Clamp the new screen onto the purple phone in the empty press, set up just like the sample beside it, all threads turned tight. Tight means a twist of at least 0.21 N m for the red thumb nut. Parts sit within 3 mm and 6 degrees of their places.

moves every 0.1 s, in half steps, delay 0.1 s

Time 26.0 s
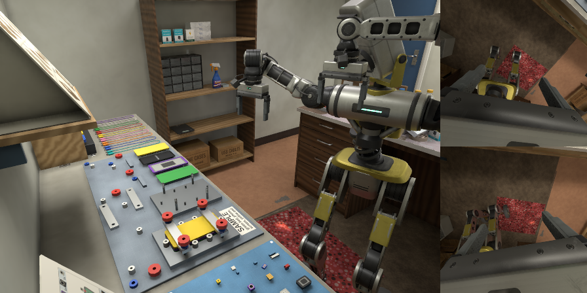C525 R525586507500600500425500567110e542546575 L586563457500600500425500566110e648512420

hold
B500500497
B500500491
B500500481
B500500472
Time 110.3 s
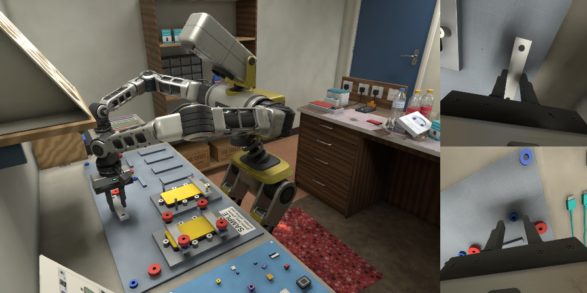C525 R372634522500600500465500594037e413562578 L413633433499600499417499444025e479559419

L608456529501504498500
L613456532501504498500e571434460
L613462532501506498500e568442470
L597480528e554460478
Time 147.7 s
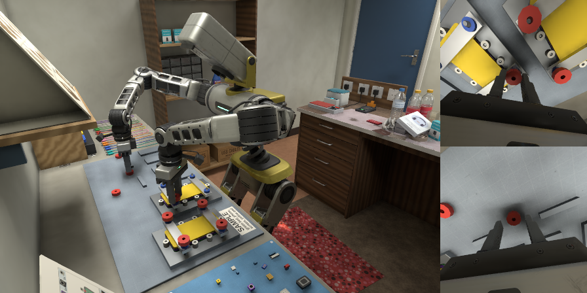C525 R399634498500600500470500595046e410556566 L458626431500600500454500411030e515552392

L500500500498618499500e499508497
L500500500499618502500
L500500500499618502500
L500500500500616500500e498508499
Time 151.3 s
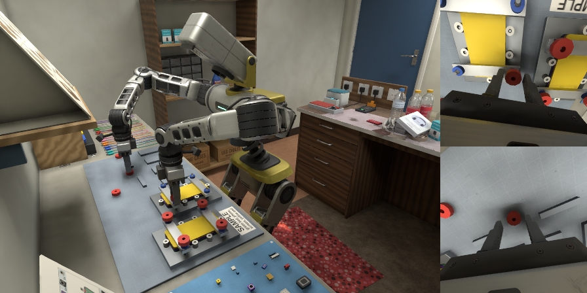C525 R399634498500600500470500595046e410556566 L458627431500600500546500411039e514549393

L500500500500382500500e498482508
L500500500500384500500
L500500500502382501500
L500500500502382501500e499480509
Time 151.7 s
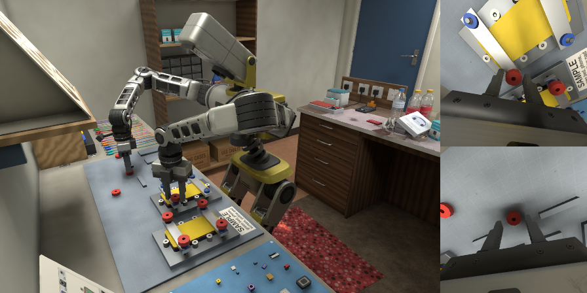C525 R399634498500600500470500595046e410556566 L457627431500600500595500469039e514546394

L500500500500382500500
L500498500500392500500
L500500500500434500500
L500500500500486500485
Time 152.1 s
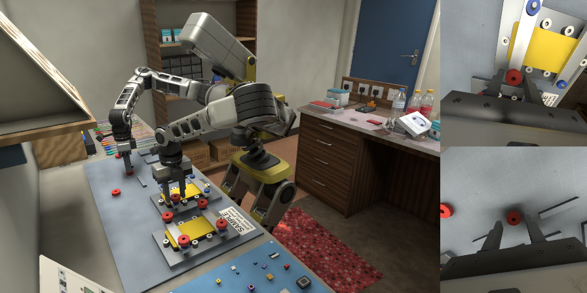C525 R399634498500600500470500595046e410556566 L457627431500600500582500558039e513542396

L500500500500548500500
L500500500500594500500
L501500498500614500500e502516492
L500500500500618500500
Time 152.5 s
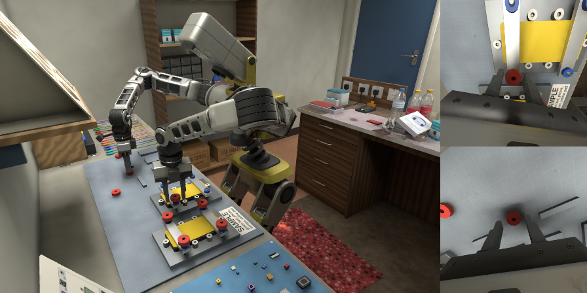C525 R399634498500600500470500595046e410556566 L457627431500600500598500517039e514544395

L500500500498618499500
L500500500498616499500
L500500500500616500500e500512496
L500500500500618500490
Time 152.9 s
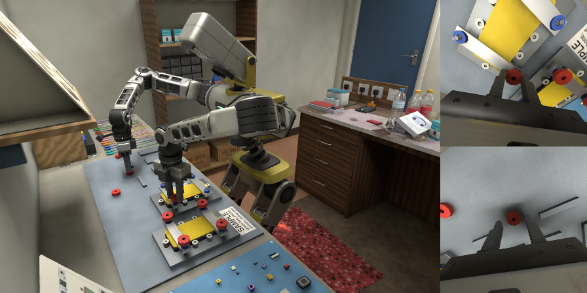C525 R399634498500600500470500595046e410556566 L457627431500600500575500434031e514548394

L500500500500618500500
L500500500500618500500
L500500500499618502500e499512497
L500500500499618502500
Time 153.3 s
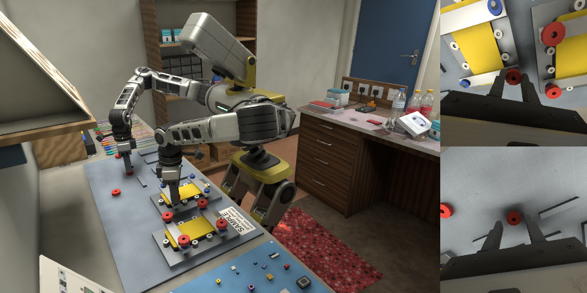C525 R399634498500600500470500595046e410556566 L457627431500600500496500400030e514551392

L500500500497618501500
L500500500497616501500e499508497
L500500500500616500500
L500500500500618500500
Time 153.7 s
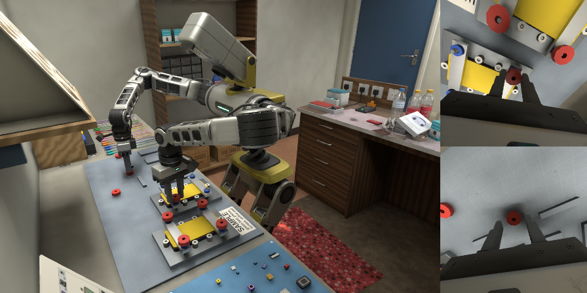C525 R399634498500600500470500595046e410556566 L457627431500600500420500440030e515553391

L500500500500618500500e501508498
L500500500500618500500
L500500500499618502500
L500500500499618502500e502510497
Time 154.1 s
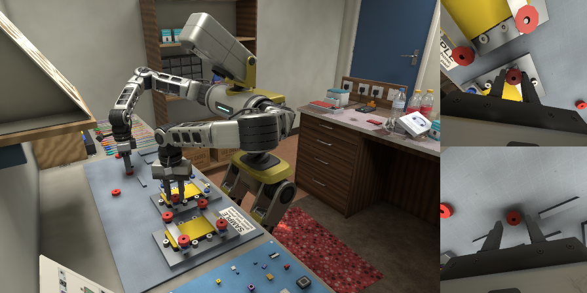C525 R399634498500600500470500595046e410556566 L457627431500600500403500526030e515556391

L500500500500618500500
L500500500500616500500
L500500500500616500500e501504498
L500500500498618499500
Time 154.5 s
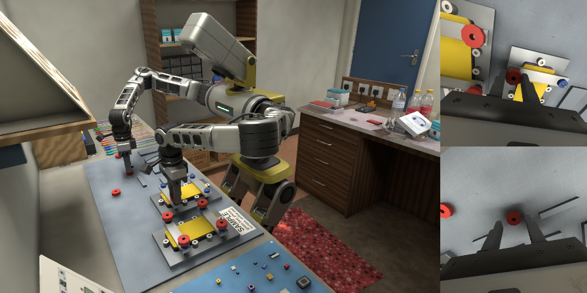C525 R399634498500600500470500595046e410556566 L457627431500600500459500591030e515558390

L500500500497618501500
L500500500499610502500
L500500500500568500500e500500500
L500500500500524500500
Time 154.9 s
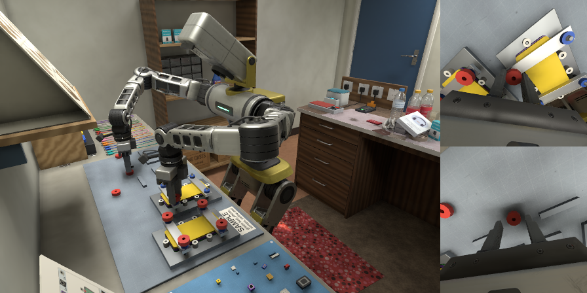C525 R399634498500600500470500595046e410556566 L457627431500600500539500592030e515560389

hold
hold
R500516500
R500530500500502500500
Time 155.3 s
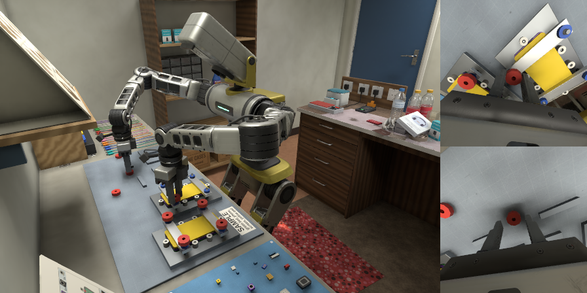C525 R399634498500600500470500595046e410556566 L457627431500600500543500590030e515559390

R500528500
R500518500
R500508500
R499504502500500500478 L500500500500500500511
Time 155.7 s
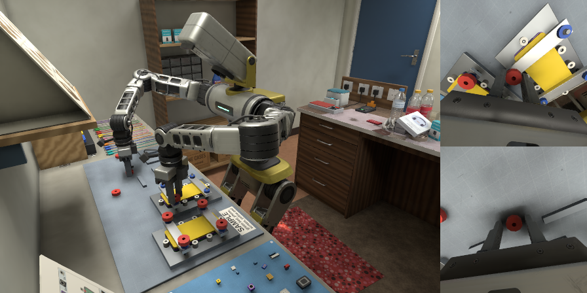C525 R399639498500600500471500596046e409558564 L457627431500600500543500590030e515559390

hold
hold
R502500501
hold
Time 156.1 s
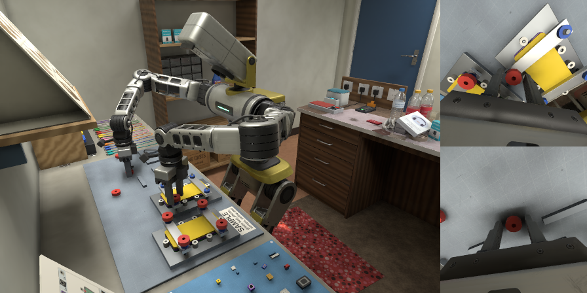C525 R399639498500600500471500596046e409558565 L457627431500600500543500590041e515559390

hold
R501496498500498500500 L500496500
R512482491500492500500 L502472497500498500500
R530466480500482500492 L507448488500490500500
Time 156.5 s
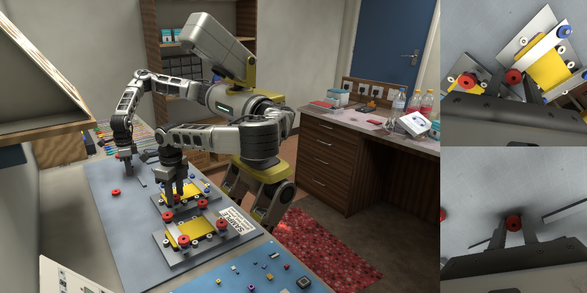C525 R400639498500600500469500595029e409558565 L458626431500600500543500590041e515559390

R559462462500464500500 L525442457500468500500
R582466446500448500500e500476452 L544450424500446500500
R596474437500440500500e502476436 L555474400500432500500
R599480437500438500500e503480430 L558498395500426500500
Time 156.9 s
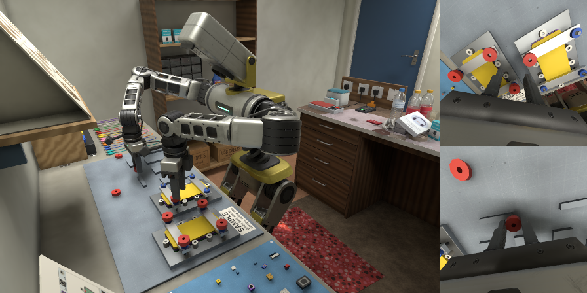C525 R414631489499600500442500581029e410554559 L464614419500600500514500599041e526556387

R599484437499438497500e505488422 L559510398500426500500
R599484437499438497500e511490416 L554512406498432499500
R599482437500438500500 L543512425498446499500
R596482437500438500500 L528508447500462500500
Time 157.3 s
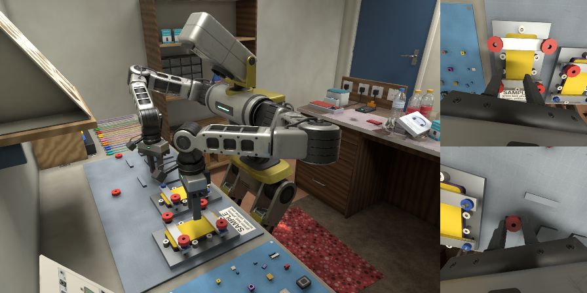C525 R436627475500600500411500545029e411551541 L477616398500600500461500592041e546561385

R596482437498438499500 L516504472500480500500
R597484436498438499500
R599484437500438500500e546498409
R598486438500438500500e553500413
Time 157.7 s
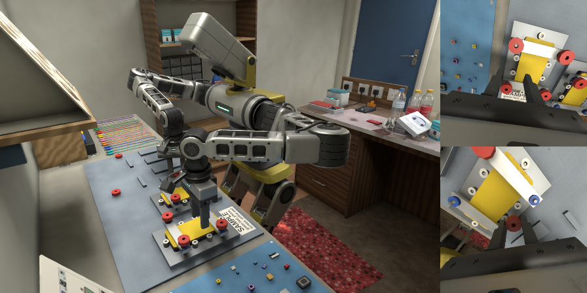C525 R458624461500600500400500498029e418550521 L480617393500600500450500586041e552563385

R592490440498442499500e555506421
R584496447499448497500e554512430
R563506458500458500500
R542516471500472500500
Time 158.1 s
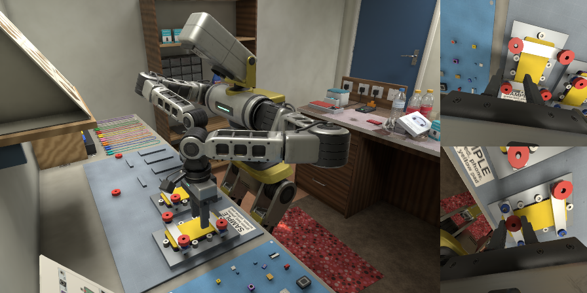C525 R477622448500600501410500457029e430551503 L480617393500600500450500587041e552563385

R520512486498486499500
R505504496
hold
hold
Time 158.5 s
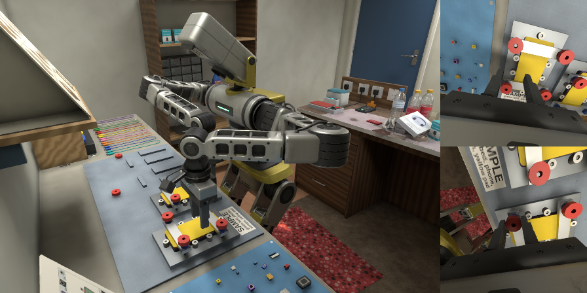C525 R481624445500600500414500449029e434554498 L480617393500600500450500587041e552563385

R499502502
R496504502
R496506502
R499510502500508500500
R500508500500550500500
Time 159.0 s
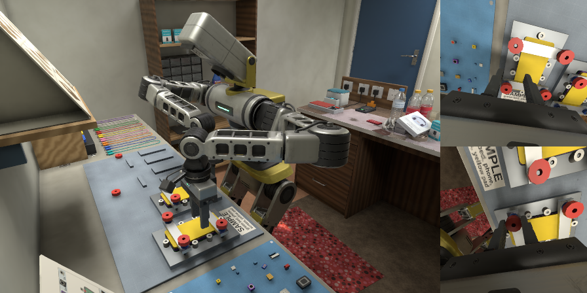C525 R481625446500600500414500449029e434554498 L480617393500600500450500587041e552563385

R500502500500594500500
R500500500502614501500
R498500499502616501500e514474499
R498500499500618500500
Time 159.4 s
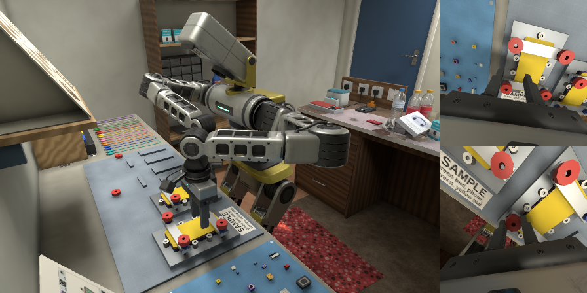C525 R481626446500600500401500516029e435552498 L480617393500600500450500587041e552563385

R498500499499618502500
R498500499500618500500e516470500
R498500499500618500500
R498500499502618501500
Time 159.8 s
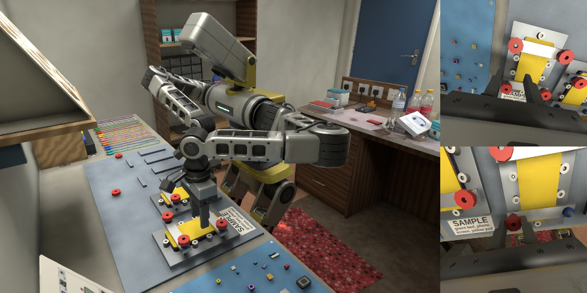C525 R481626446501600500451500587029e438546498 L480617393500600500450500587041e552563385

R497500501502616501500
R497500501501616503500e527466502
R497500501502618501500
R497500501502618501500
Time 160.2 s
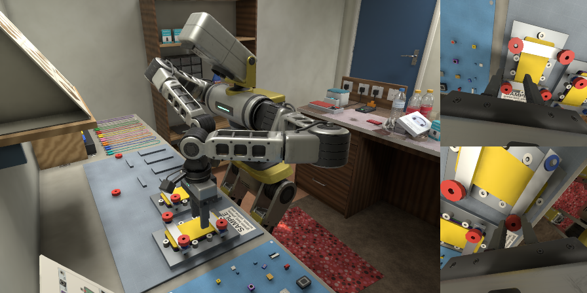C525 R481626446500600500537500593029e443540498 L480617393500600500450500587041e552563385

R496500502502618501500e537464500
R496500502502618501500e527474502
R496500502502618501500e509492501
R496500502502618501500e506496501
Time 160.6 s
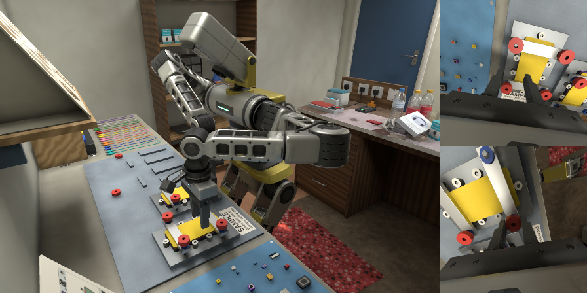C525 R481626445500600500596500529029e449533498 L480617393500600500450500587041e552563385

R498500503502618501500e504496500
R498500503502616501500e498500499
R498500503502616501500e500500500
R498500503502618501500e502500501
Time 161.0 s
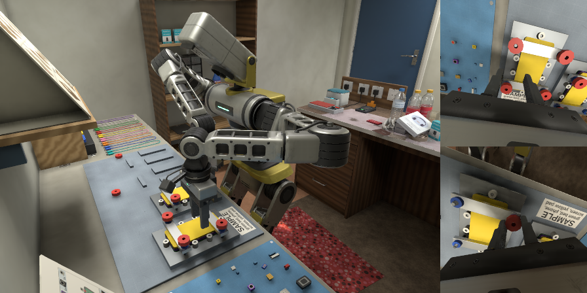C525 R481626446500600499583500444029e450533498 L480617393500600500450500587041e552563385

R501500503502618501500e500500500
R501500503501618498500e498500499
R501500503501618498500e500500500
R501500503502616501500e500502500
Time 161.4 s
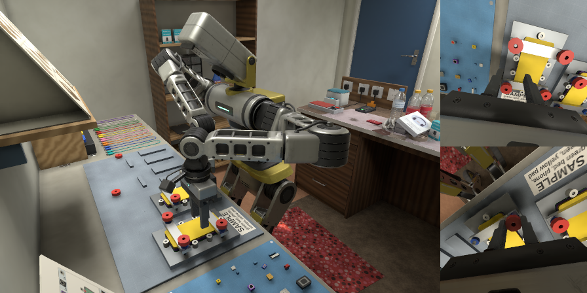C525 R481626446500600499508499400029e450533499 L480617393500600500450500587041e552563385

R501500503502608501500
R500500500501568498500
R500500500501524498500
hold
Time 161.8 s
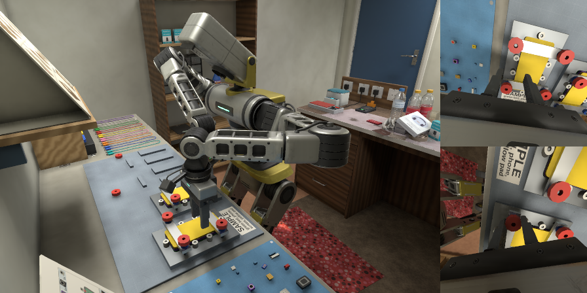C525 R481626446500600500448500415029e452531499 L480617393500600500450500587041e552563385

hold
R500500500500452500510
R501500498500404500500
R501500498501388498500
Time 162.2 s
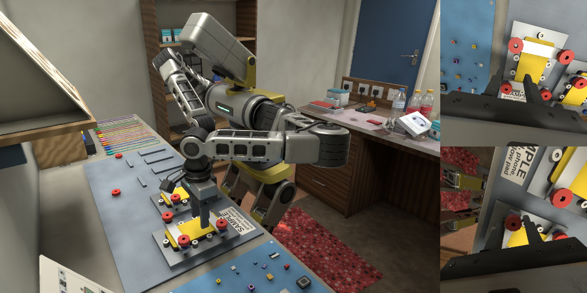C525 R481626446500600500470500405039e451532499 L480617393500600500450500587041e552563385

R500500500501386498500
R500500500500386500500
R500500500500386500500
R500500500500386500500
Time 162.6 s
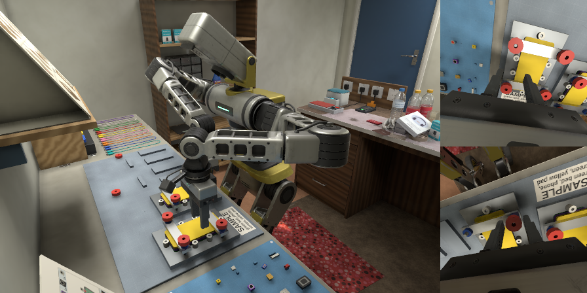C525 R481626446500600500544500410039e443539498 L480617393500600500450500587041e552563385

R500500500498388499500
R500500500498388499500
R500500500500386500500
R500500500500386500500
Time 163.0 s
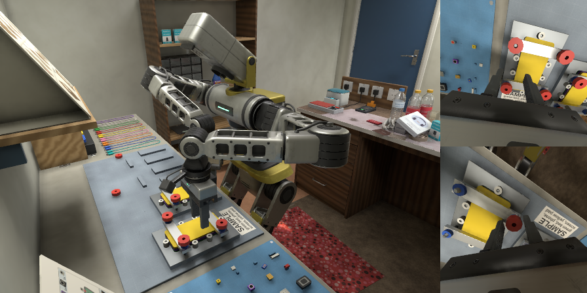C525 R481626446500600500599500485039e438546498 L480617393500600500450500587041e552563385

R500500500500386500500
R500500500500386500500
R500502500500386500500
R500500500498386499500
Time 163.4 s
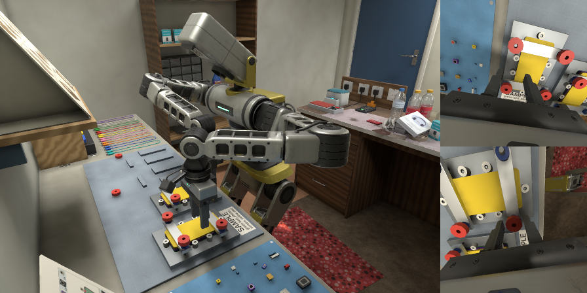C525 R481626446500600500575500566039e435552498 L480617393500600500450500587041e552563385

R500500500498386499500
R500500500500388500500
R500500500500388500500e500512496
R501500498500386500500
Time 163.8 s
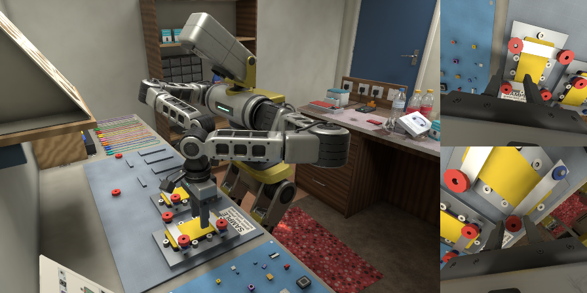C525 R481626446500600500499500600039e433557498 L480617393500600500450500587041e552563385

R500500500500386500500
R500500500500386500500
R500500500500386500500
R500500500500386500500
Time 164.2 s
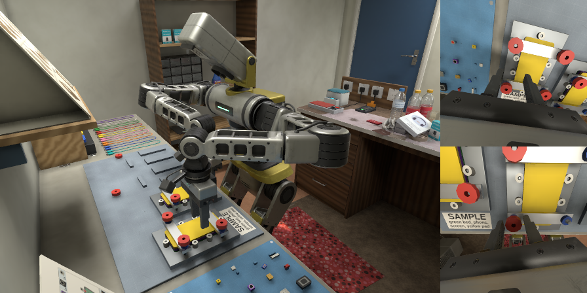C525 R481626446500600500423500564039e432560498 L480617393500600500450500587041e552563385

R500500500500386500500
R500500500500386500500
R500500500500394500500
R500500500500436500500
